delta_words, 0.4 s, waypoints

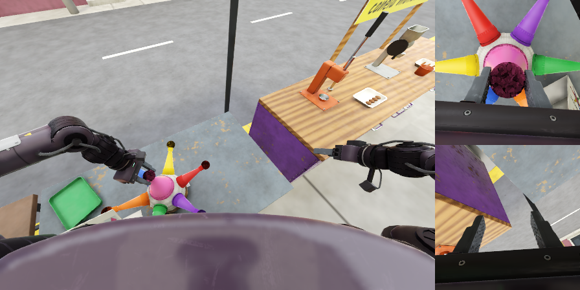R 405 476 269, -26 80 55, -95 -30 0, 62. L -268 551 203, 31 95 -4, -12 0 -99, 44. Base. Head 0 57. Camera 1641, 0 84 54, 100 0 0

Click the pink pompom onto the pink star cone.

R near 1 tipaway 0 L up 1 near 1 tipnear 1 open 18 B500500500
